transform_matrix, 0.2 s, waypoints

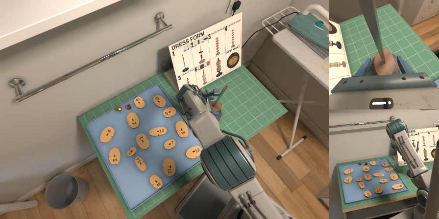R 492 -286 98, -41 -54 -73, -80 61 0, 73. Camera 432 135 893, 26 -29 -92, -74 -68 1
matrix: -0.445 -0.796 -0.410 0.492 -0.585 0.605 -0.540 -0.286 0.678 -0.001 -0.735 0.098; gripper: 0.073

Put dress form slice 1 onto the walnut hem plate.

matrix: -0.443 -0.801 -0.403 0.498 -0.586 0.599 -0.546 -0.277 0.679 -0.006 -0.734 0.110
